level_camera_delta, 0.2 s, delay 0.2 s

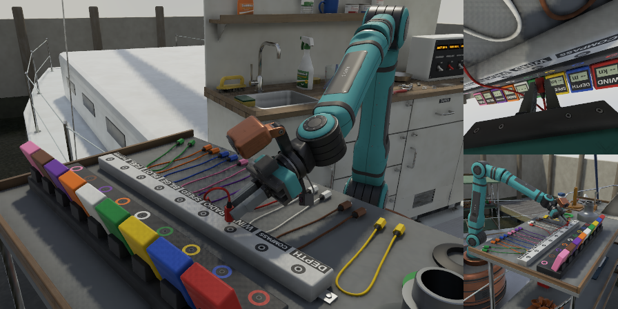R 5 361 627, -78 47 -41, 46 0 -89, 17. Camera 436, 0 37 93, 100 0 0

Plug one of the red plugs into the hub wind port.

R502506500499501501483
